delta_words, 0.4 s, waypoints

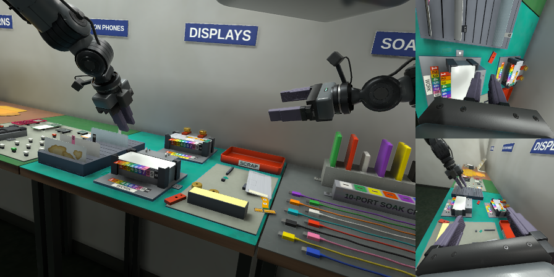R 189 65 650, -80 26 54, 43 -38 82, 94. L -215 171 734, 21 83 51, 32 -56 77, 20. Base. Camera 316, 3 25 97, 99 -10 0

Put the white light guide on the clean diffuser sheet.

R right 0 L left 53 down 10 away 114 tipnear 27 tipleft 11 B500500500
